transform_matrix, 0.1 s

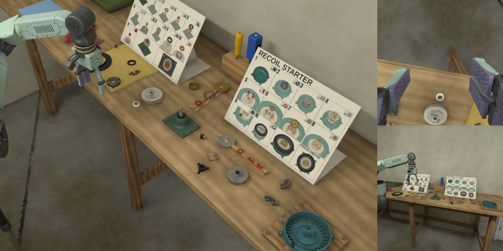R 580 128 223, 0 -1 -100, -54 84 0, 74. Base. Camera 519 -1032 1163, 23 66 -71, 95 -33 0
matrix: -0.844 -0.537 -0.004 0.580 -0.537 0.844 -0.007 0.128 0.007 -0.003 -1.000 0.223; gripper: 0.074
base: 0.000 0.000 0.000

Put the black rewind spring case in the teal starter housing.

matrix: -0.799 -0.601 -0.001 0.600 -0.601 0.799 0.001 0.177 0.000 0.002 -1.000 0.206
